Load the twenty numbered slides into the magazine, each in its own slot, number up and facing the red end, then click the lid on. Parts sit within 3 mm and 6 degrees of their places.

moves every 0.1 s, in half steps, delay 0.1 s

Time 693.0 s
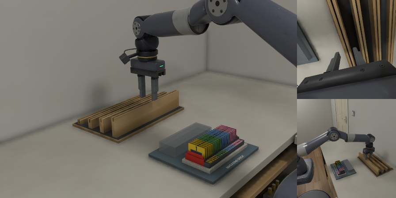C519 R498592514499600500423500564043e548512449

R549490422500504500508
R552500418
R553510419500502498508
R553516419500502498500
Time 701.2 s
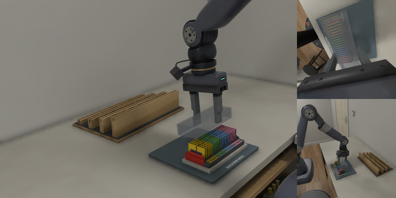C519 R537591460509599492428512568057e568470420

R509510492
hold
hold
hold
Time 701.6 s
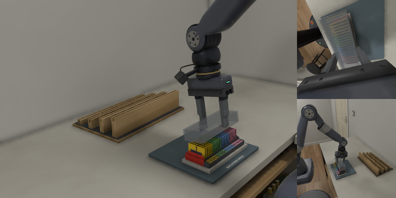C519 R541593456512599488428517568057e568471421

R502508500
R502516500500500498500
R502518500
R502514500
R504506497
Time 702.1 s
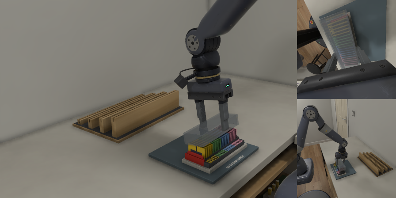C519 R541596456513598488429518568057e566472422

R505500495500500502500
R505502495506500509500
R504504497513500514500
R504506497515500518500
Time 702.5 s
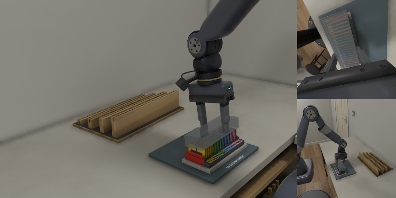C519 R541597456511599490428515568057e567472422

R504506497515500516500
R502508500510500508500
R500508500
hold
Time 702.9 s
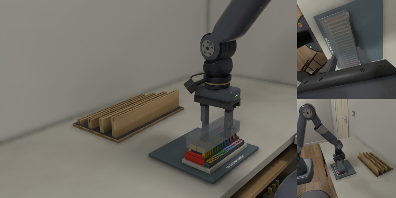C519 R542599455501600500427501569057e570469420

hold
R502500500
hold
hold
hold
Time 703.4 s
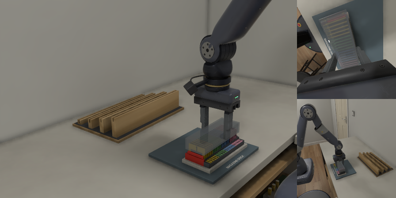C519 R542600456501600500427501569057e569470420

R500504500500500502500
R500510500
R502514500
R502514500
R502512500
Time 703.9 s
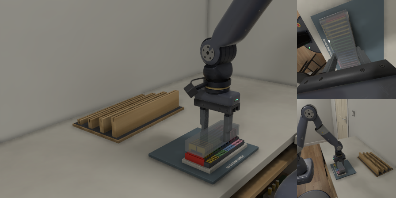C519 R542602456500600500427500569057e568471422

R500510500
R500514500
R500518500
R500516500
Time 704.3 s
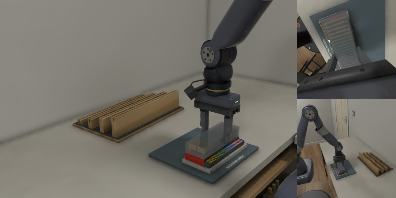C519 R542603456500600499427500569057e568471422

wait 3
R500508500
R500500500
R500494500
R500490500
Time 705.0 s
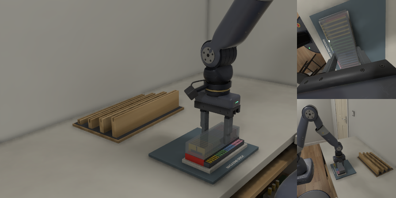C519 R542603456500600500427500569057e568471422

R500488500
R500492500500500502500
hold
hold
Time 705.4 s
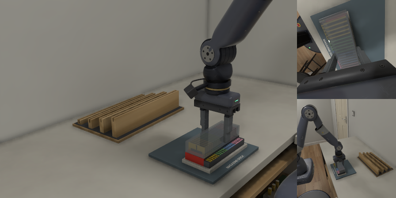C519 R542602456500600500427500569057e568471422

R500502500
R500508500500500502517
hold
hold
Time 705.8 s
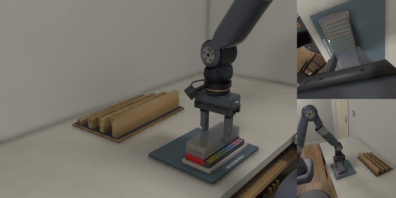C519 R542603456499600500427500569059e568471422

hold
R502498500
R502484500
R502468500
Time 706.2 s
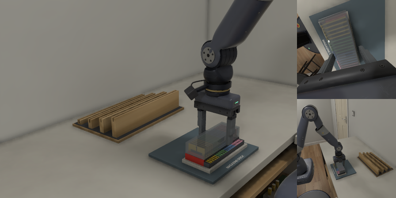C519 R542603456499600500427499569074e568471422

R502448498
R502432500
R502418500
R502412500
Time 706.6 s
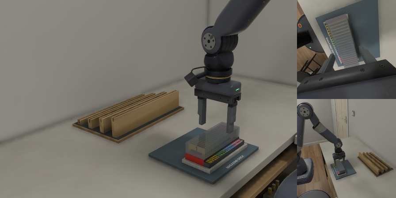C519 R542593456499600500427499569074e573466416

R500418500
R502432500
R500450500
R502468500
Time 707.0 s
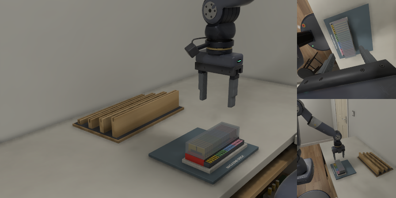C519 R542575456499600500427499569074e581461405

R502484500
hold
hold
R500500500
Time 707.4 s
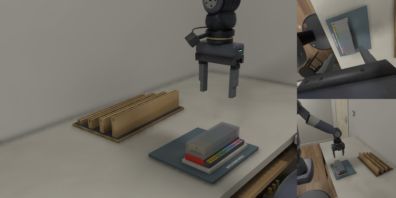C519 R542571456499600500427499569074e583460403

hold
hold
hold
hold
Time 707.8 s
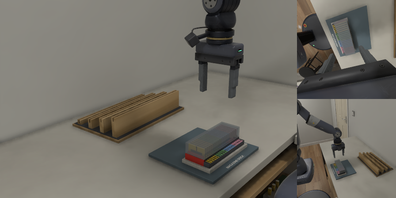C519 R542571456499600500427499569074e583460403

hold
hold
hold
hold
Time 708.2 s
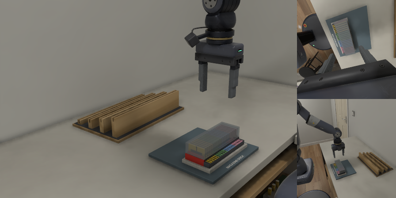C519 R542571456499600500427499569074e583460403

done
